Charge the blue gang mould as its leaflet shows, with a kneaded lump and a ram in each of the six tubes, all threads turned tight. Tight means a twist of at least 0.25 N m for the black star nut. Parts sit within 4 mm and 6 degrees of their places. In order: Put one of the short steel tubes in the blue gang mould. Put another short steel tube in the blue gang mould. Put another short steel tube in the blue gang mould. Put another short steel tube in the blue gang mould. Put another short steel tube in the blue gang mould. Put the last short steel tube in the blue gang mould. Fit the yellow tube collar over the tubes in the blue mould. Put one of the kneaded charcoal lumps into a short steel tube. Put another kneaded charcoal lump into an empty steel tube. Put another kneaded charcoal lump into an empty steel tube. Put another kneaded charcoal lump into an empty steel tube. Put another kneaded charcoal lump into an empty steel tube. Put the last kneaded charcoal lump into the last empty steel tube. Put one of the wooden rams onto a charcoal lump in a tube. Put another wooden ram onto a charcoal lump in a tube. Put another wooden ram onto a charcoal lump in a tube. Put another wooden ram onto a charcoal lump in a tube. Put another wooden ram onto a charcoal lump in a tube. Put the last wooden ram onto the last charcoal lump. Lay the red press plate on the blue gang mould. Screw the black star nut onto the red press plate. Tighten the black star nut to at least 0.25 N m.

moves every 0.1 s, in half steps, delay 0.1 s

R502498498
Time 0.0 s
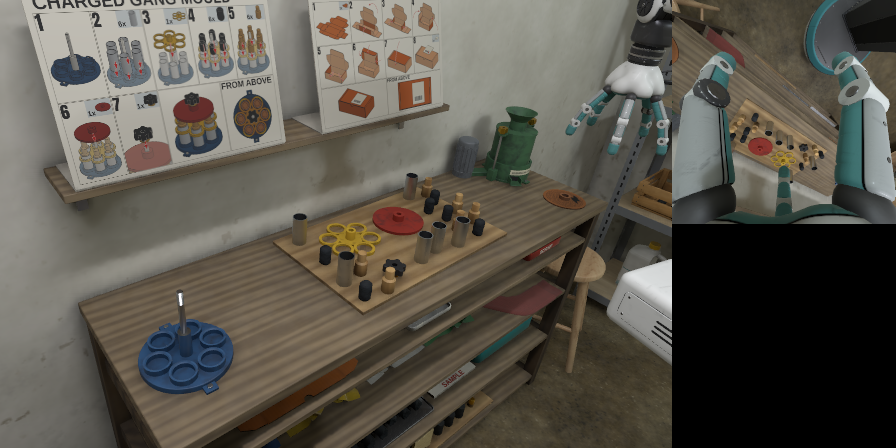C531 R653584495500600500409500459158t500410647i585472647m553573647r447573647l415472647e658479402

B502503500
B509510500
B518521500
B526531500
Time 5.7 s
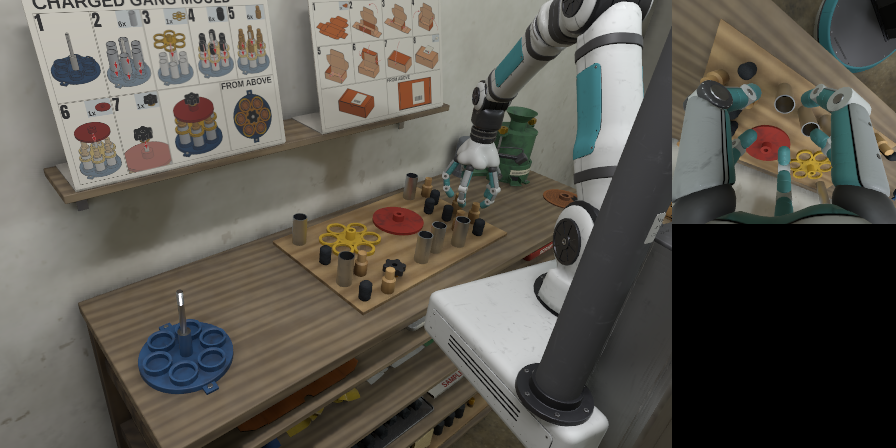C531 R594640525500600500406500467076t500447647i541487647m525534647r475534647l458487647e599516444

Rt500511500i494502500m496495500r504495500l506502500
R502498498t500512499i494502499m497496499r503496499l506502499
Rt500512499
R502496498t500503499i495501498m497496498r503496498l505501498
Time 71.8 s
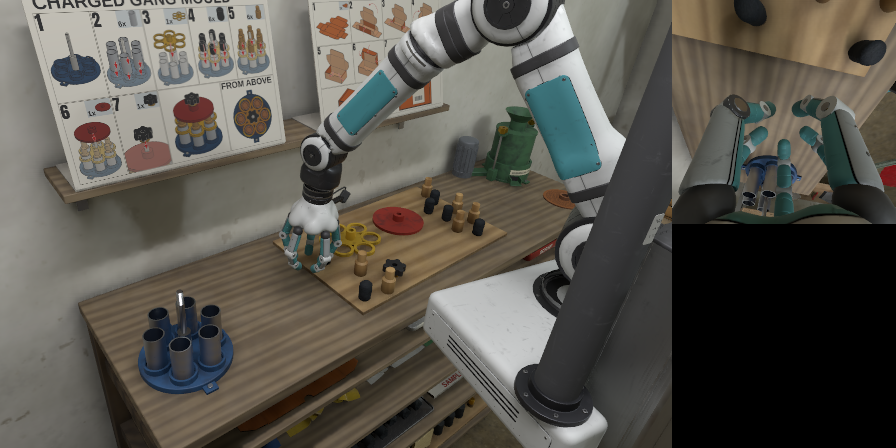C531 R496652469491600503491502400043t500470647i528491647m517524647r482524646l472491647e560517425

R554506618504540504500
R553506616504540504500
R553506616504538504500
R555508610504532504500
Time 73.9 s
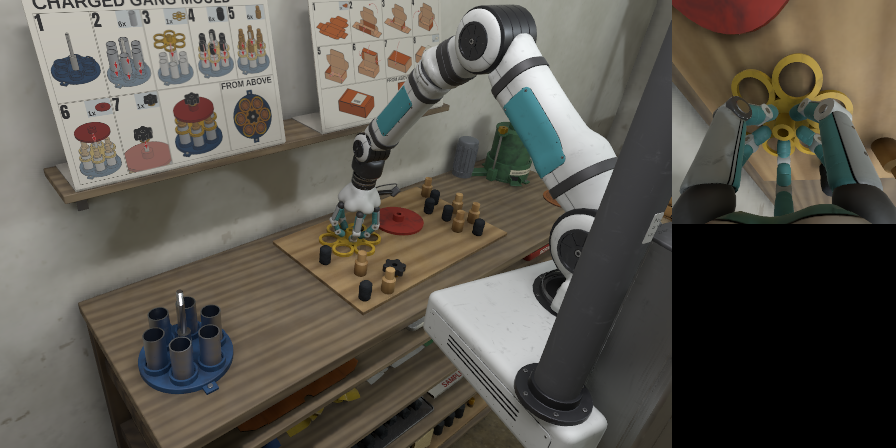C531 R522670523490599512445504416034t500475646i523492646m514520646r485520646l476492645e566534455

hold
Rt500498501i503499502m502502502r498502502l497499502
R502498498t500504500i497501501m498497501r501498501l502501501
R502500498t500508500i493503500m496494500r504494500l506502500
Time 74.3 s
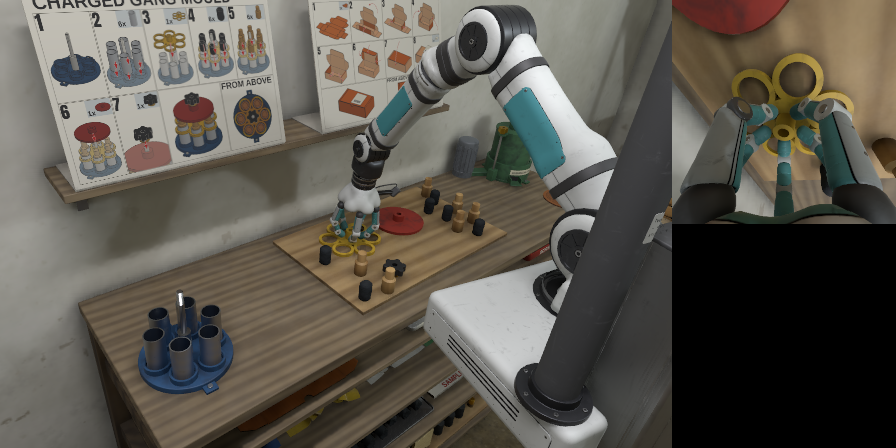C531 R522670523490599512445505416035t500474646i524492646m515520646r485521646l476492646e566534455

Rt500510500i490503500m494492500r506492500l509503500
Rt500505500i495502500m497496500r503496500l505501500
Rt500501500m500500499r503496500
Rt500504498i495501497m496495497r503496497l505501497
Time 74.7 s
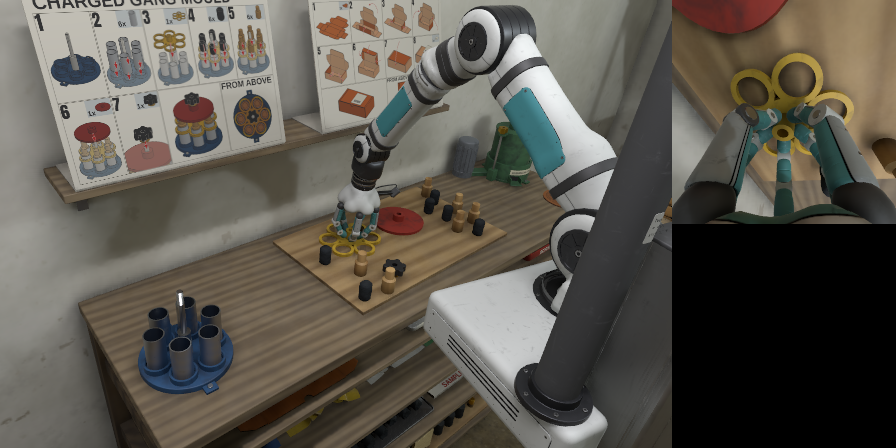C531 R522670523490599512445505416022t500481647i518494648m512516647r489515648l481494647e566534455

Rt500509495i488504493m492489493r507490493l512504493
R504494500t500513493i482506489m488484490r511485489l518506490
R502476498t500511494i484505491m490487491r509487491l515505491
R498454494
R484434475t500512493i483504490m490486490r510487490l516505490
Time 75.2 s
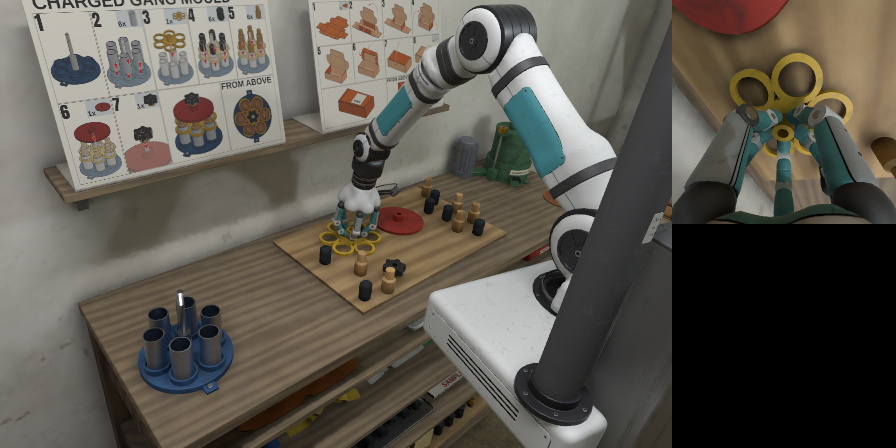C531 R522668523490599512445505416019t500483646i517495646m511514646r489514646l482494646e566533454

R468424452m489485490r511486490l517506490
R452428430500504500500
R439440415500508500500
R432452407500512500500
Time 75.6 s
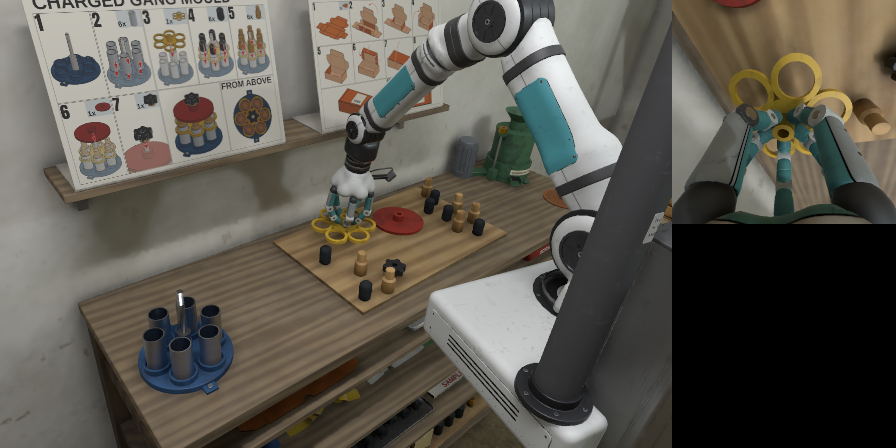C531 R513653511490599513444505418019t500483646i517495646m511514646r490514646l483494646e566522441

R430458405498514500500
R430462403498516500500
R430462403498516500500
R430464403498518500500
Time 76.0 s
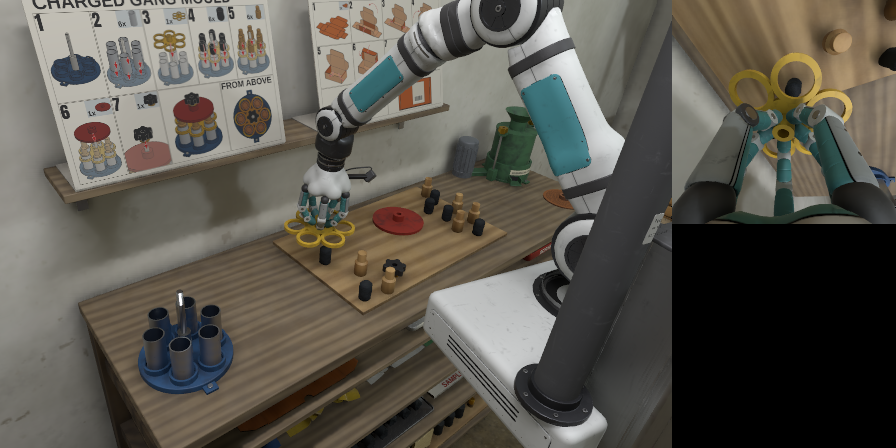C531 R499645494492599513436505423019t500483646i517495646m511514646r490514646l483495646e563519432

R432464403498518500500
R430462403498518500500
R430462403498518500500
R430464403498518500500
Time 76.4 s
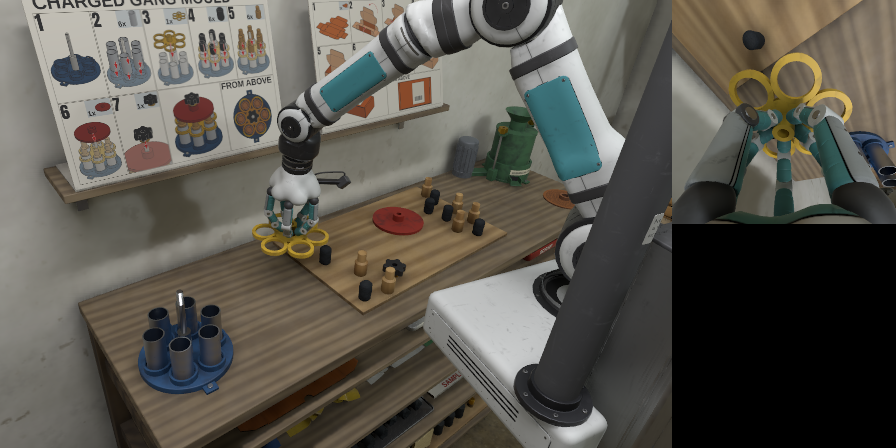C531 R481637470494599514425505434019t500483646i517495646m511514646r490514646l483495646e557517419

R430464403498518500500
R430464403498518500500i482504489m488486489l516505490
R430464403498516500500
R430466403498516500500
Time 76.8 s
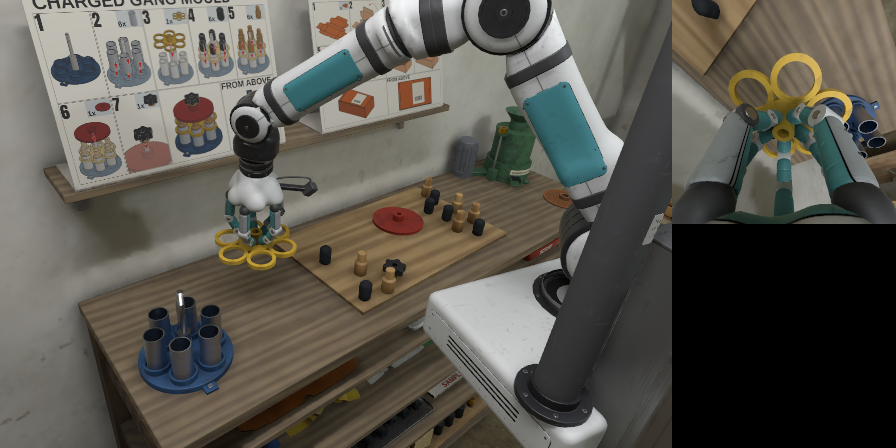C531 R465630450497599513417505444019t500483646i517495646m511514646r490514646l483494646e551519412

R432470403498516502500
R434478407498512502500
R439488415498510500500
R450500430
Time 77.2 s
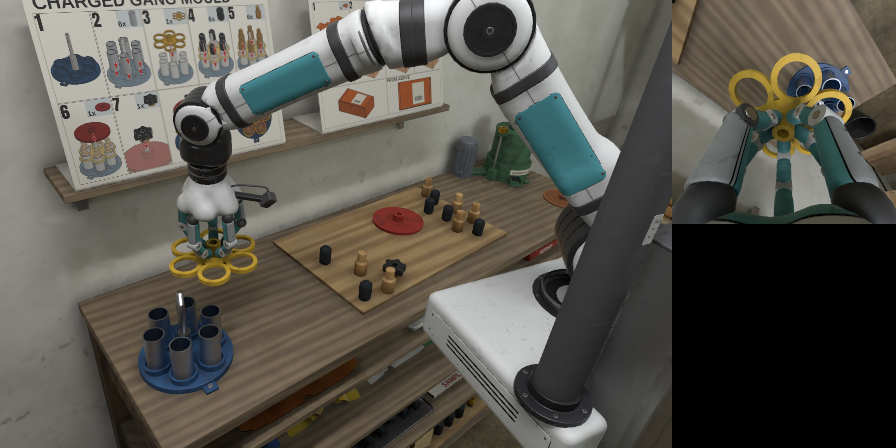C531 R450625430498599513412504453019t500483646i517495646m511514646r490514646l483494646e543524405

R464510447
R477518466
R488520479
R495512490
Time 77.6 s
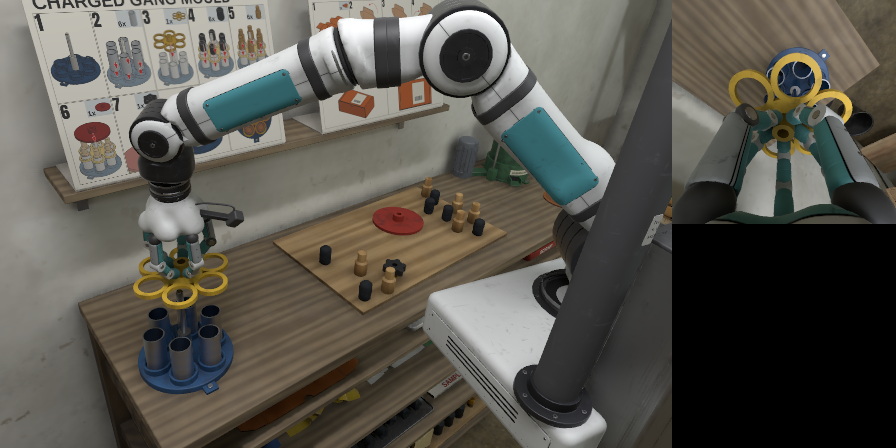C531 R442628419499599513411505455019t500483646i517495646m511514646r490514646l483494646e537529402

hold
hold
hold
hold
hold
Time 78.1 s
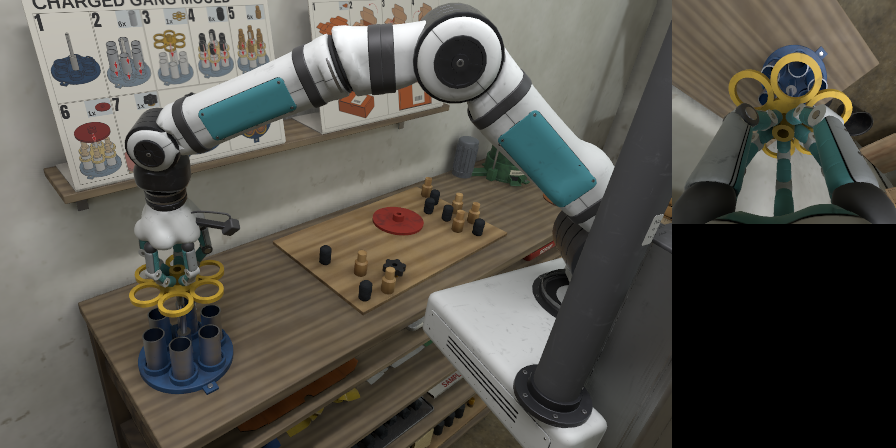C531 R441629419498599512411504455019t500483646i517495646m511514646r490514646l483494646e537529402

hold
R502508500498500502500
R500518500496500502500
R502520502496502500500
R502518500
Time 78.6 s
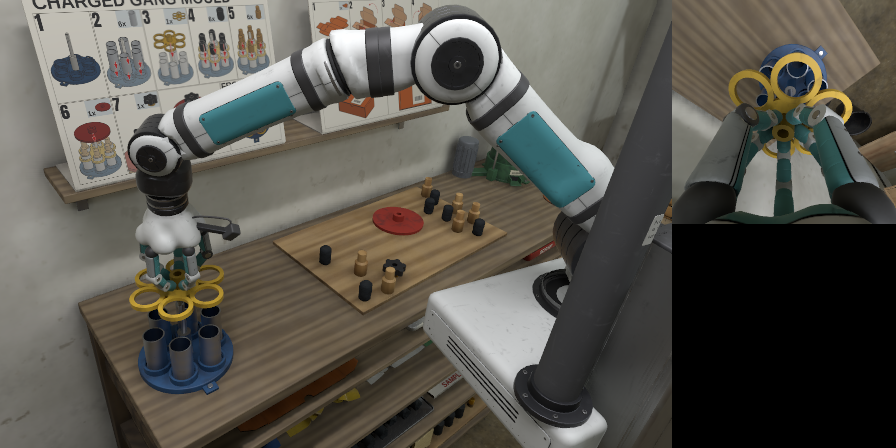C531 R441633419498599510411503455019t500483646i517495646m511514646r490514646l483494646e536530403

R502526500
R502536498
R502544500m487487489l516505491
R502546500
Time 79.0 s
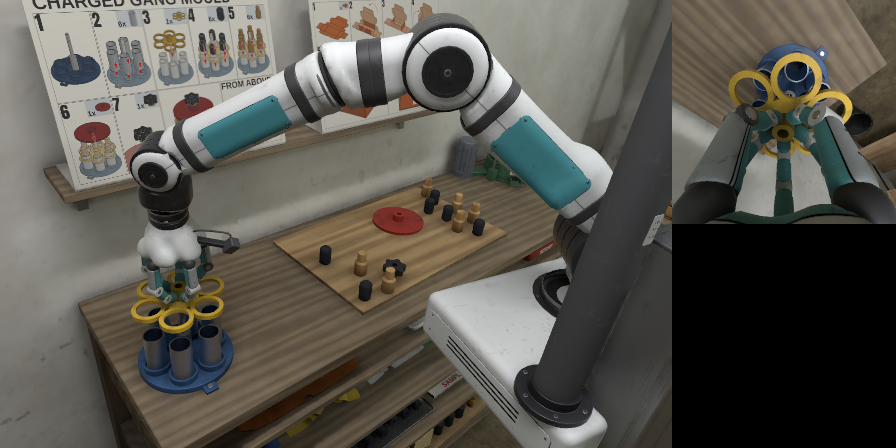C531 R440641419498599510411503455019t500483646i517495646m511514646r490514646l483494646e534533403

R504546500
R504540500
R502530500
R502520500
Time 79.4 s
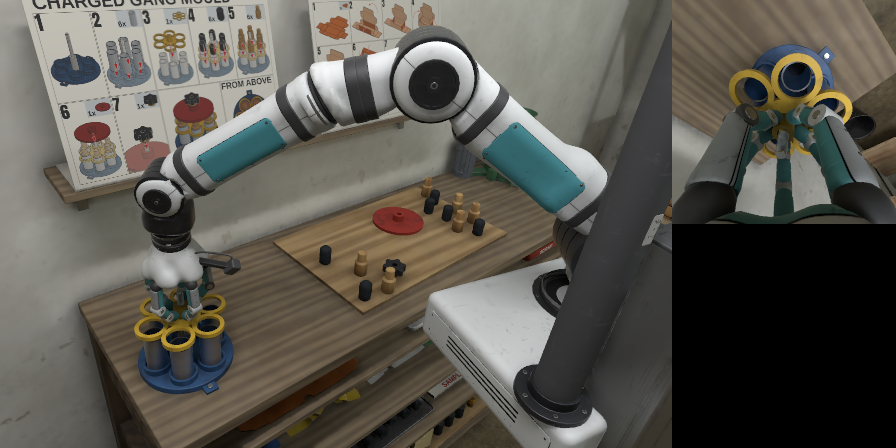C531 R441650419498599510411503455019t500483646i517495646m510514646r489514646l483494646e531537403

R502518500
R504520500
R502520500
R502516500
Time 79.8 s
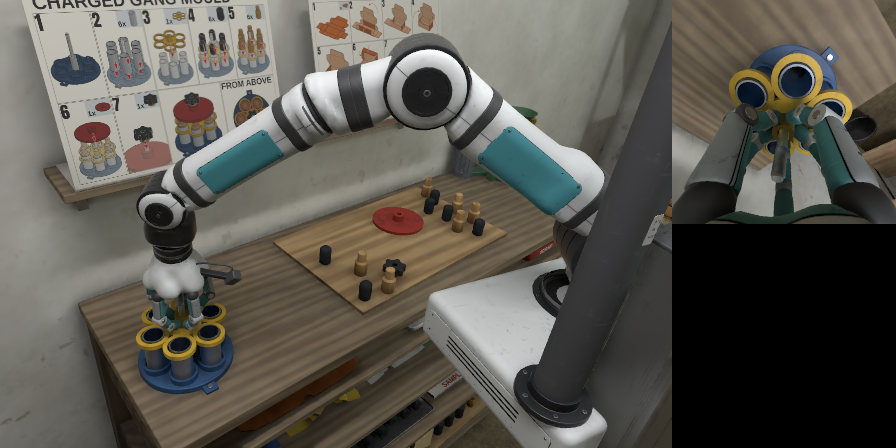C531 R441655419498599510411503455019t500483646i517495646m510514646r489514646l483494646e529539404

R502508500
Rt500513493i482503489m488486490r511487490
hold
hold
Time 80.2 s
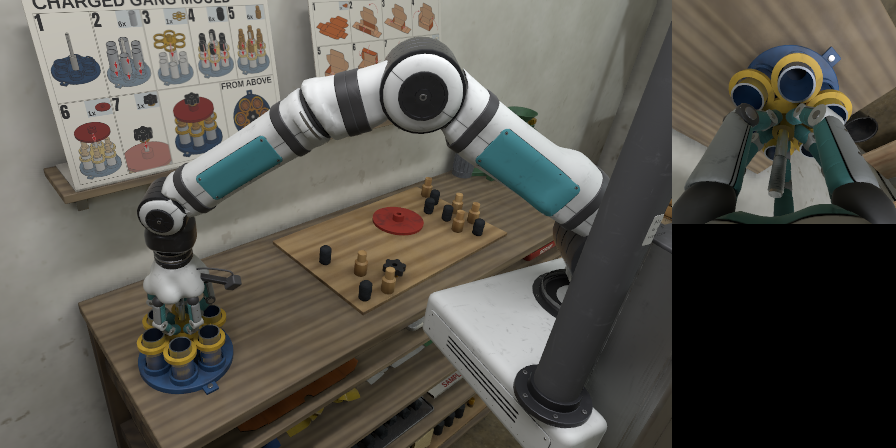C531 R441656419498599510411503455019t500483646i517495646m511514646r490514646l483494646e529540404

R502498500t500506497i490501495m494493495r506493496l508503496
R502500500t500499500i499500500m499500500r500499500l501500500
Ri501500500m500501500r499500500l499500500
Rr499501500l499500500
Rt500500499i500500499m500501499
R504496500t500499499i501500499r499501499l499500499
R504478500t500496500i503499500m502503500r498503500l496499500
R502452500i504499500m502503500
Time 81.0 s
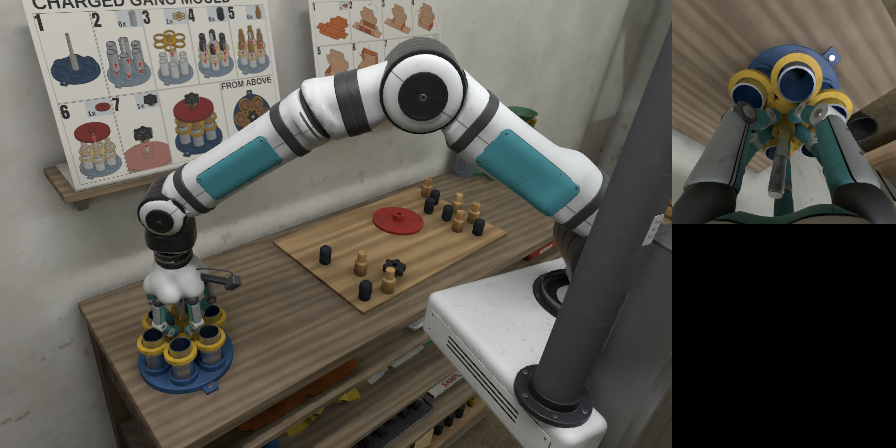C531 R441656419498599510411503455024t500480646i519494646m512516646r488516646l480494646e529539404

R502420500i502499500l498499500
R504396500i501499500
R508382501t500499500r500501500
R519382509500502500500i501499500l500500501
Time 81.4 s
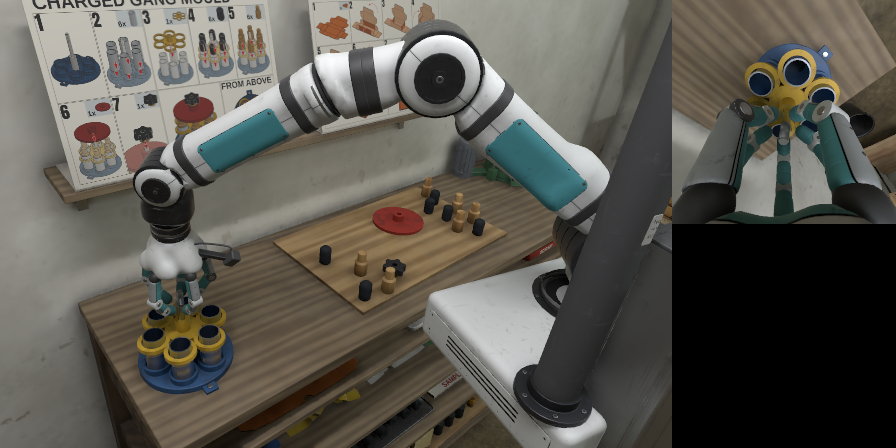C531 R441638419497599510411502455030t500477646i522493646m514519646r486518647l478493646e536531403

R552414526498510498500
R586456543496516498500
R603502554496520498500
R605532556496520498500
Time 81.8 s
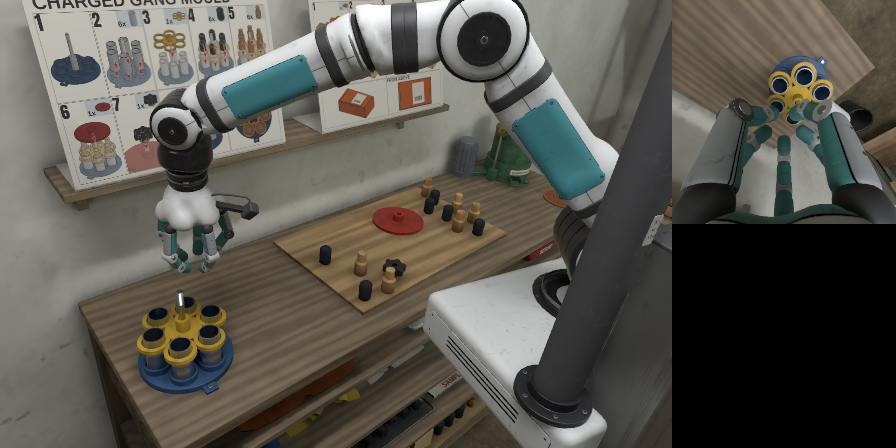C531 R451623424498600509408502461031t500476646i523492646m514519646r486519647l478493647e546522405

R605548556496520498500
R605548556496522500500l499500500
R607548556496522500500
R605546556496520498500
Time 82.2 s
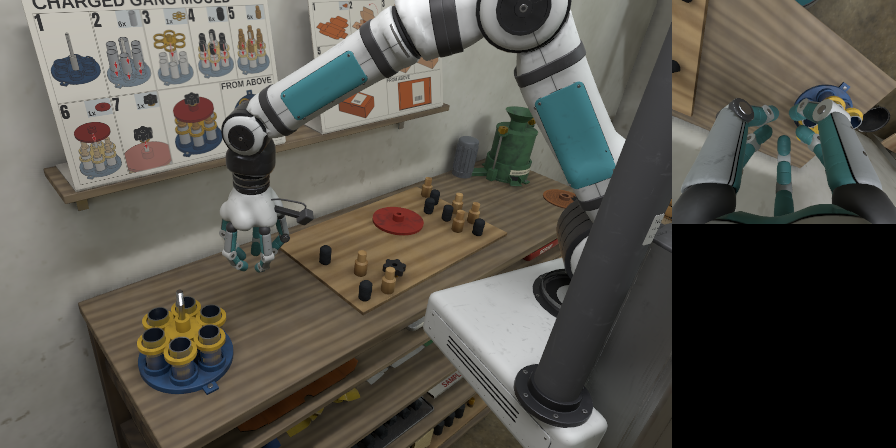C531 R476634438499600505402501478031t500476646i523492646m514519646r486519647l477493647e559513410

R605546556496520498500
R605548556496520500500
R607548556498520500500
R605544556498518500500
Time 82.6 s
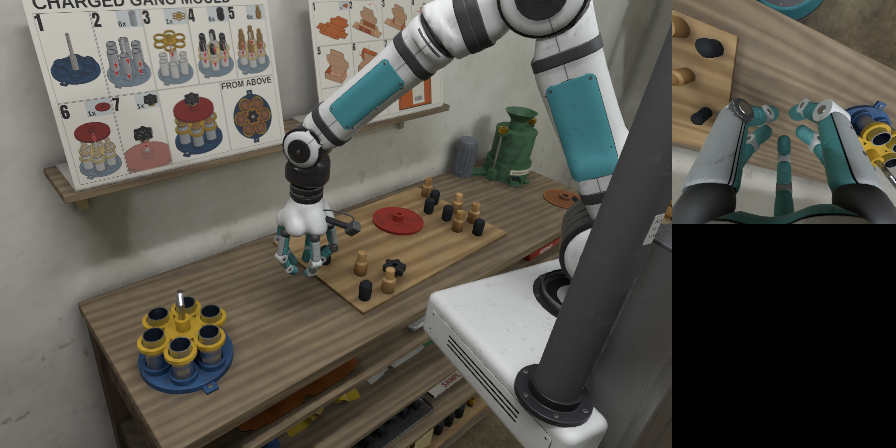C531 R496643448500600502400500491031t500476646i523492646m514519646r486519647l477493647e564511414

R602538552498514500500
R596534548498512500500
R579526540
R563520531
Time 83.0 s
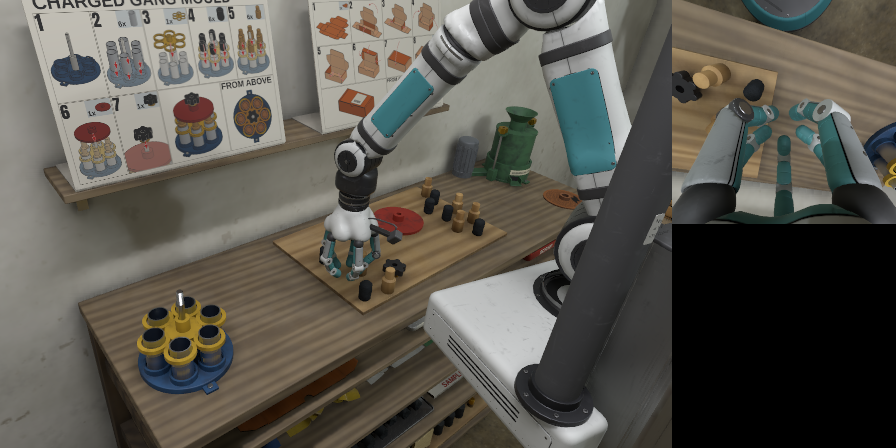C531 R518652459499600500400499503031t500476646i523492646m514519646r486519647l477493647e570511420

R542522521
R525522512
R512514505
hold
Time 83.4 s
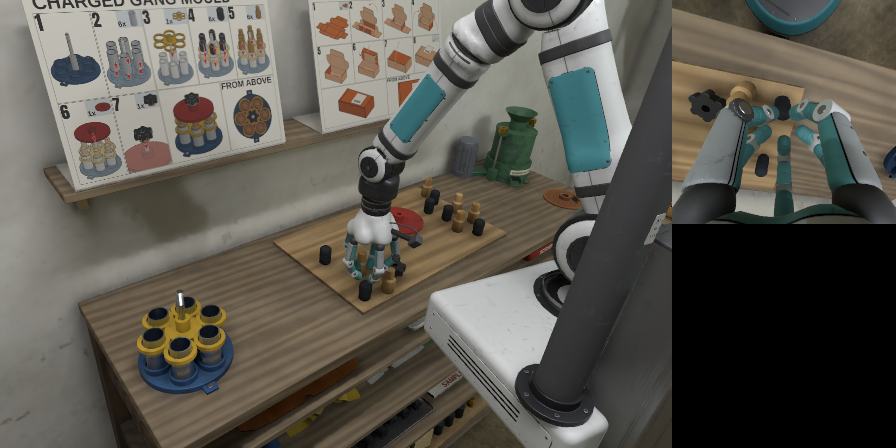C531 R528658464500600500400500503031t500476646i523492646m514519646r486519647l477493647e571512425

hold
hold
hold
R502518500t500496500i504499500m502503500r497504500l497499500
R502536498t500495500i505499500m503504500r496505500l496499500
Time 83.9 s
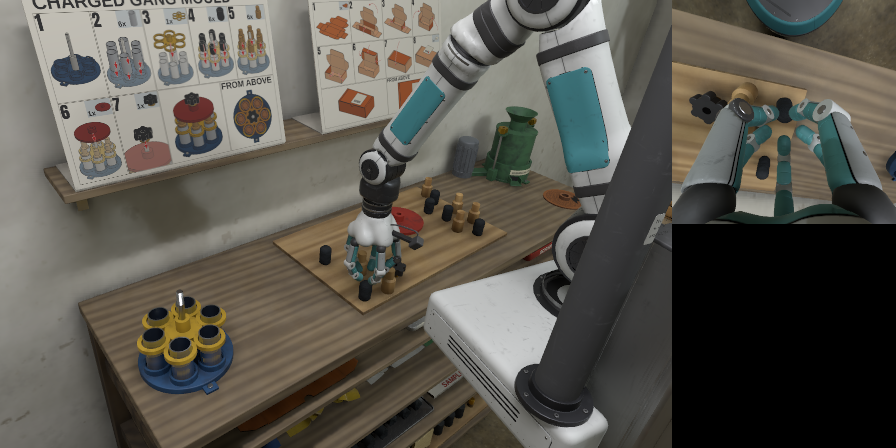C531 R528658464500600500400500503031t500476646i523492646m514519646r486519646l477493647e570512425

R504540498r497504500
R504534500
R504520500
hold
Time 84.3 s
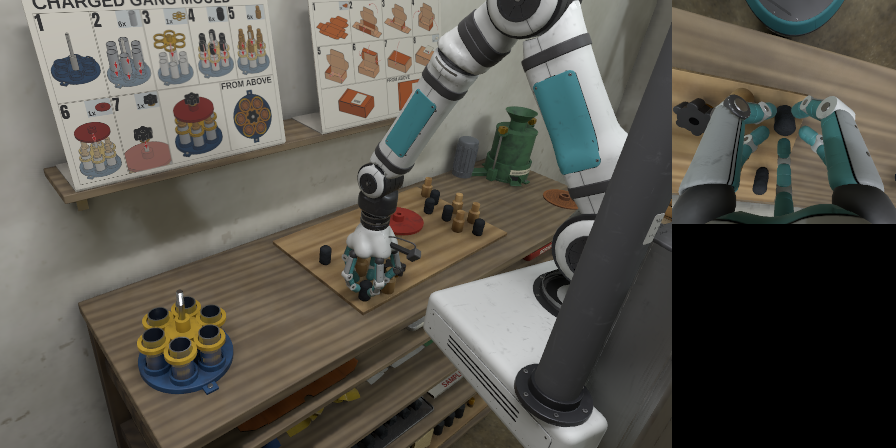C531 R528667464500600500400500503041t500472646i527491646m517523646r483523646l473491647e566516429

hold
R502498498t500501500i499500500m499499500r501499500l502501500
Rt500505500i496501500m497497500r503496500l506502500
R502500500t500508500i492502500m495494500r505493500l509503500
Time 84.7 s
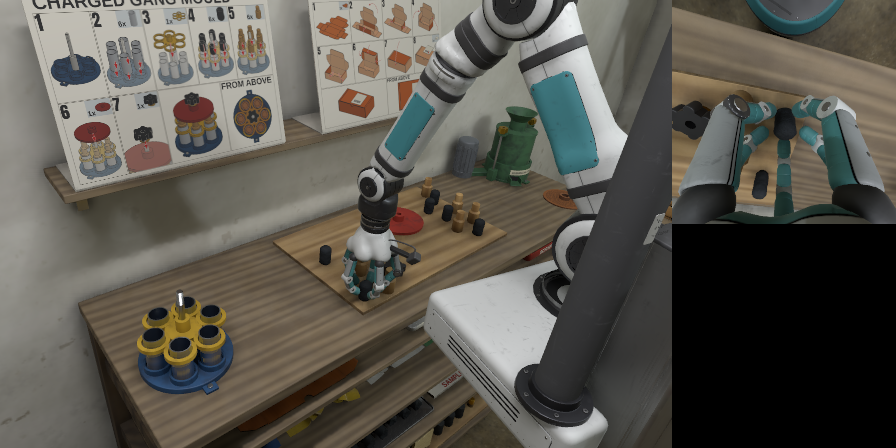C531 R528667464500600500400500503041t500472646i528491646m517523646r483523646l473492647e566516429

Rt500510500i490503500m494492500r506491500l511503499
Rt500505500i490503500m494492500r503496500l506502499
Rt500505500i495502500m499498500r503495500
Rt500502499i497501498m498497498r503496498l505502498
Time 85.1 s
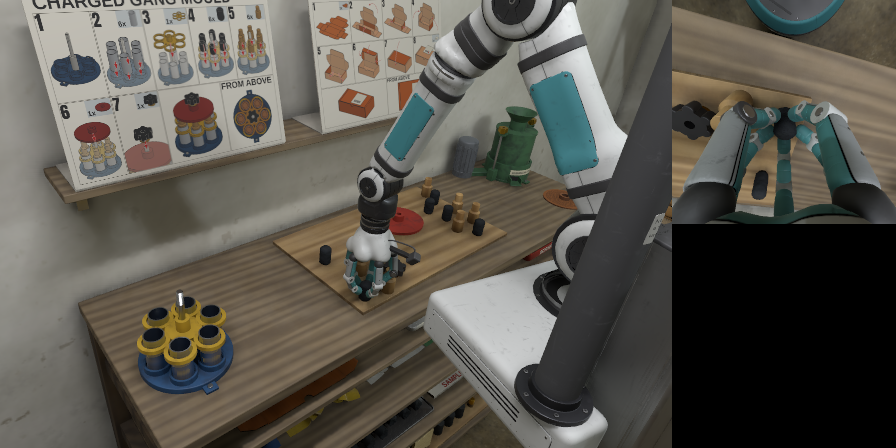C531 R528667464500600500400500503026t500480647i520493647m513517647r488517647l481494647e566516430

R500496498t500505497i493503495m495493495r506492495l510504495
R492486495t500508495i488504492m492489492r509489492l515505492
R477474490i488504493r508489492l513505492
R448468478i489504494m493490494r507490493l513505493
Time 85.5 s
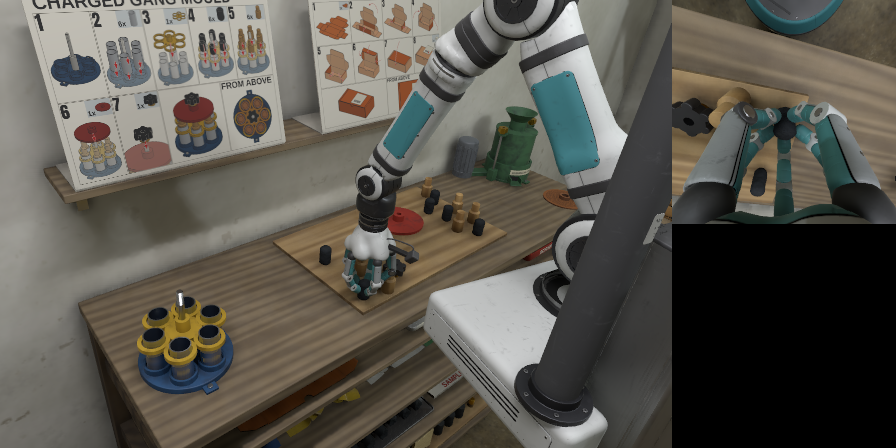C531 R525664463500600500400500503024t500481646i519493646m512517646r489516647l482494647e566515428

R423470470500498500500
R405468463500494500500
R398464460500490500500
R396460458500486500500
